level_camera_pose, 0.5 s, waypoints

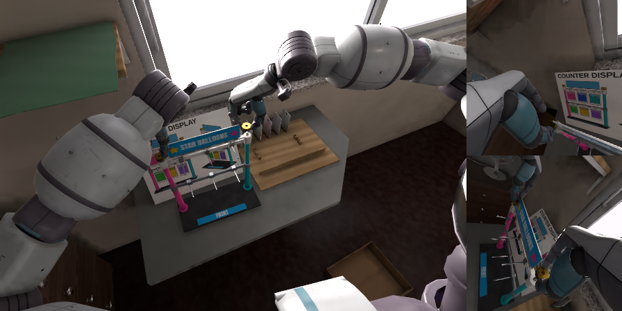R 17 498 539, 1 100 0, -94 1 35, 11, tips 22 37 153, 23 81 154, 9 55 80. L -250 495 442, 0 100 -1, 91 0 -42, 20, tips 22 -30 153, 23 -86 155, 8 -54 93. Base. Camera 865, -4 77 64, 100 5 0
R504624385501600500406501535011t500500500i500500500m500500500 L438624360500600499591500458020t500500500i500500500m500500500 B500500500

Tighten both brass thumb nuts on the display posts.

R505627384500600498406500535000t501512497i502489497 L437624360500600499591500458020
